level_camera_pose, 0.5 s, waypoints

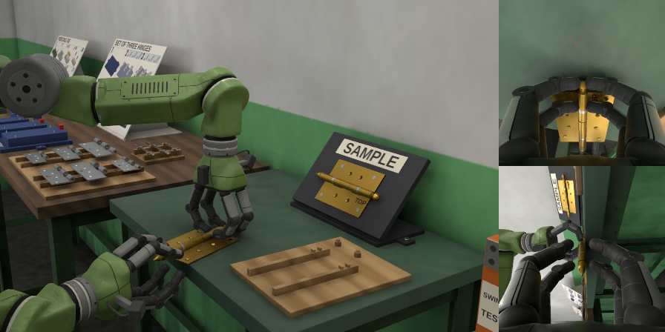R -128 409 861, 67 0 74, -2 100 2, 21, tips 18 -18 147, 18 18 146, -18 19 147, -18 -19 146. L -54 415 987, -2 100 -3, 75 0 -66, 5, tips 19 11 130, 18 -10 130, -18 -10 130, -18 13 130. Base. Camera 415, 0 28 96, 100 0 0
R468602465567500574498600502021t500500500i500500500m500500500r500500500 L486604497498600497575500434005t500500500i500500500m500500500r500500500 B500500500

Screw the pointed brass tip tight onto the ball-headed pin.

R466599467565494576566555448021r500500501 L486604497497600497575500434000t500490494i501519486m501520485r501477482
